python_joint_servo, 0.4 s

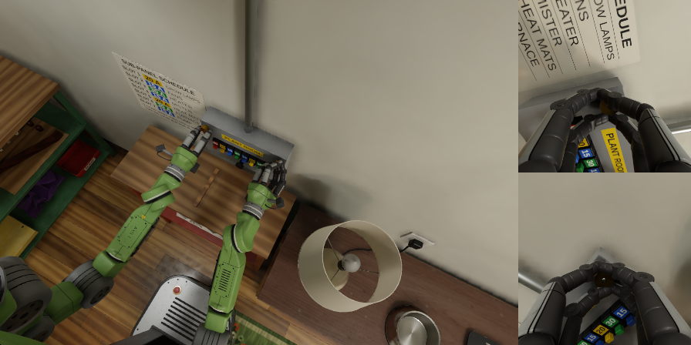R joints -12 -16 41 96 -13 -38 168, 663 -128 1163, 100 0 -1, -1 -66 -75, 0, tips 19 -10 146, 18 -2 142, -18 12 147, -18 4 142. L joints -11 -31 64 79 -20 -29 -163, 660 134 1157, 100 0 -1, 1 -27 96, 0, tips 20 -4 141, 18 -10 148, -18 -1 142, -18 8 147. Torso joints 754. Base. Camera 296 -211 1972, 36 14 -92, 45 -89 4
right.servo_j([-0.208, -0.285, 0.708, 1.672, -0.224, -0.658, 2.931])
right.gripper.move(0.000)
right.move_thumb(0.019, -0.010, 0.146)
right.move_index(0.018, -0.002, 0.142)
right.move_middle(-0.018, 0.012, 0.147)
right.move_ring(-0.018, 0.004, 0.142)
left.servo_j([-0.193, -0.535, 1.115, 1.374, -0.350, -0.499, -2.851])
left.gripper.move(0.000)
left.move_thumb(0.020, -0.004, 0.141)
left.move_index(0.018, -0.010, 0.148)
left.move_middle(-0.018, -0.001, 0.142)
left.move_ring(-0.018, 0.008, 0.147)
torso.move(0.754)
base.move(0.000, 0.000, 0.000)

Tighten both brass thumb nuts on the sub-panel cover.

right.servo_j([-0.211, -0.296, 0.729, 1.654, -0.245, -0.643, 2.510])
right.gripper.move(0.027)
right.move_thumb(0.019, -0.019, 0.147)
right.move_index(0.018, 0.026, 0.148)
right.move_middle(-0.018, 0.018, 0.147)
right.move_ring(-0.018, -0.022, 0.147)
left.servo_j([-0.194, -0.505, 1.066, 1.416, -0.338, -0.513, -2.423])
left.gripper.move(0.022)
left.move_thumb(0.019, 0.022, 0.148)
left.move_index(0.018, -0.017, 0.147)
left.move_middle(-0.018, -0.018, 0.146)
left.move_ring(-0.018, 0.020, 0.146)
